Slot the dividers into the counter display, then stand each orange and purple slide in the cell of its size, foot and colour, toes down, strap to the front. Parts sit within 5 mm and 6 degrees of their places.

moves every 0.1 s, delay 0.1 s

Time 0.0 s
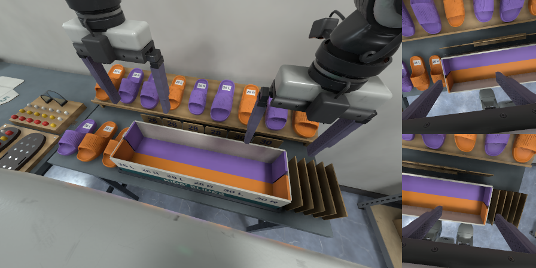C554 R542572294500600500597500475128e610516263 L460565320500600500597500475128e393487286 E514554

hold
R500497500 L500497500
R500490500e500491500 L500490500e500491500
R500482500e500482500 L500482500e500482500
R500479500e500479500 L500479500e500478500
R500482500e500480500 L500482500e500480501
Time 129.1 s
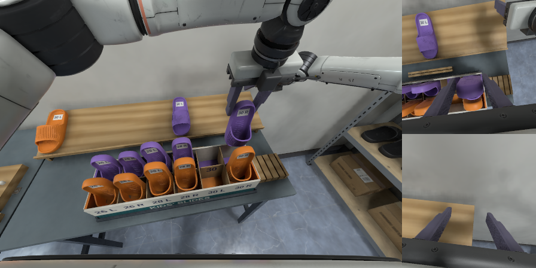C550 R561593398490569572599501513084e603526287 L527571331496597526599500516063e457509297 E500550

hold
hold
L500513501498500500500
L499526501497499500500
L499535502498499501500
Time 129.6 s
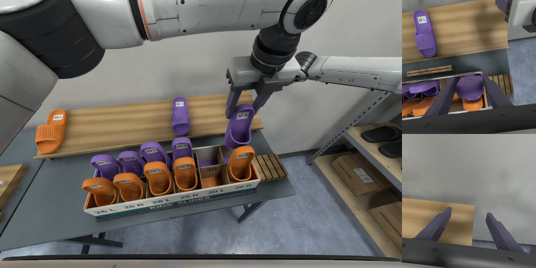C550 R561593398490568572599501513084e603526287 L527575331496597524599501517063e457510297 E500550

L499538502
L499537500
L499532500e502513503
L500526500
L500519500500501500503
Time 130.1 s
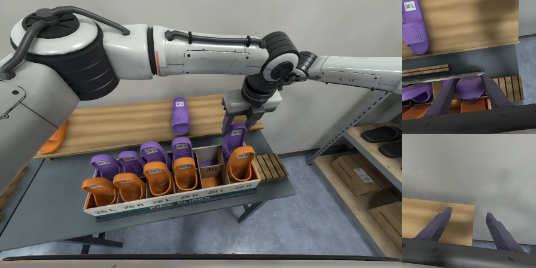C550 R561593398490569572599501513084e603526287 L526594332494597523598502517063e457520300 E500550

L500510500
L500503500500500500506
hold
hold
hold
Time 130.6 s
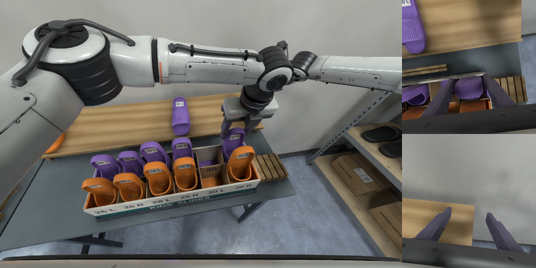C550 R561593398490568572599501513084e603526287 L527598331494597523599502517069e458523300 E500550

L500500500500500500503
hold
hold
hold
L500496500
L500481499
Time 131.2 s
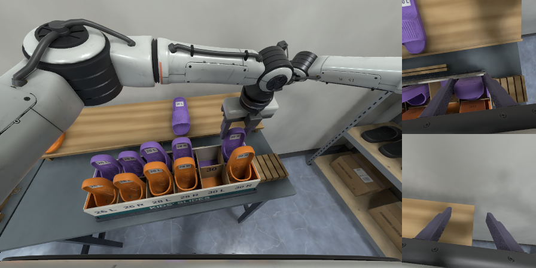C550 R561593398490568572599501513084e603526287 L527598331494597523599502517072e458523300 E500550

L498465499500500499500
L490458500501500499500
R498499499500499500500 L479462501501500499500e476476499
R486495495500498499500 L464479504501500500500
R472491490500497499500 L452496507502501500512
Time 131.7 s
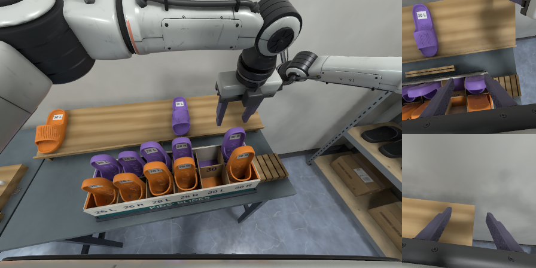C550 R560593398490569572599501513084e603525287 L520580332496597524599500516072e451514300 E500550

R458494488 L446505508502501500500
R451499488 L445506508502500501500
R449502488 L446506509e452500494
R449502488 L446505509501500501500e453499490
R449502488500501500500 L446504508502500501500
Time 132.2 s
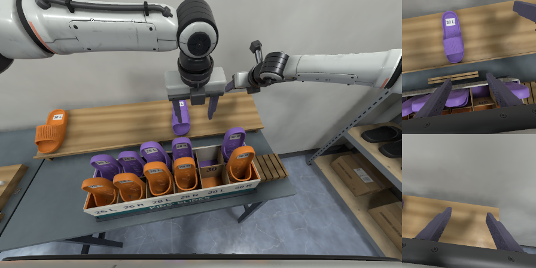C550 R535591391488569572599500516084e596524291 L491582337496596528599499516084e423513299 E500550

R448502487 L446505508502500501500
R448502487e466500513 L446505508502500501500
R449503488e463500512 L446505508502500501500
R449502488500501500500e461501510 L446505508502500501500
R449502488e460503508 L446505508502500501500
